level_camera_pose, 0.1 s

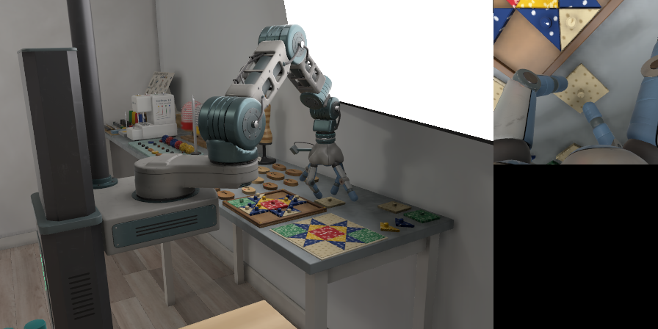R 235 423 1310, 3 100 2, 87 -4 49, 37, tips 0 -28 157, 124 0 138, 0 28 157, -124 0 138. Base. Camera 465, -1 24 97, 100 3 0
R559606578503600502587496549037t500500500i500500500m500500500r500500500 B500500500

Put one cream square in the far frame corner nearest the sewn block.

R559609578504600502587496549038i499500500r499500500
